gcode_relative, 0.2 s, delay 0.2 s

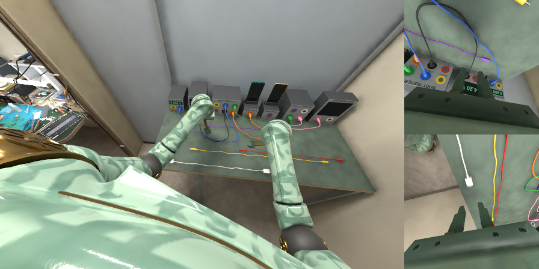R 458 -140 124, 14 -38 -91, 94 35 0, 30. L 531 254 125, 44 24 -87, -51 86 -1, 26. Base. Head 27 54. Camera 103 33 657, 52 26 -81, 45 -89 0

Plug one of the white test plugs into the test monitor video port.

T1 G91 G1 X-0.4 Y-0.6 Z-9.5
